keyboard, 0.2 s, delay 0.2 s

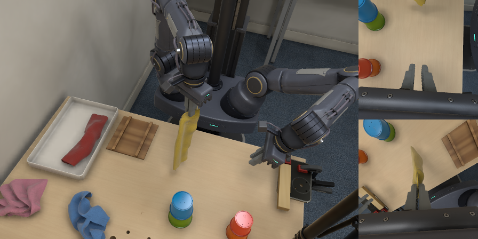R 73 702 626, 2 100 -3, -69 4 72, 3. L 281 817 538, -41 90 13, 31 0 95, 13. Base. Camera 988, 4 76 64, 100 -6 0

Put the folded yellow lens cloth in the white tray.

R> a30 r1 s1 k1 e4 l1
